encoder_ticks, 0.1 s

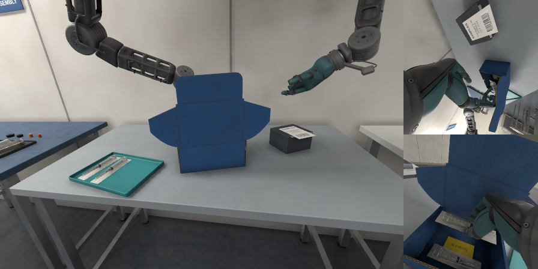R joints -33 24 -68 99 101 58 -62, 68 12 139, 19 29 -94, 98 -14 15, 8, tips 15 29 125, 16 59 125, 7 45 63, -10 44 55. L joints 19 86 -85 110 129 -56 100, 122 279 261, -2 -99 -17, 74 -13 66, 29, tips 15 -16 124, 15 -77 125, 6 -43 74, -10 -40 66. Torso joints 654. Base. Camera 672 -141 366, -91 19 -37, 23 97 -6
1668,2320,1271,3178,3193,2713,1345,8,15,29,125,16,59,125,7,45,63,-10,44,55,2260,3030,1083,3303,3516,1412,3185,29,15,-16,124,15,-77,125,6,-43,74,-10,-40,66,654,0,0,2048

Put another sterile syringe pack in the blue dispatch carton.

1688,2301,1273,3110,3179,2696,1392,0,17,43,121,18,49,122,7,45,63,-10,44,55,2260,3031,1083,3304,3516,1412,3185,29,15,-16,124,15,-77,125,6,-43,75,-10,-40,65,654,0,0,2048
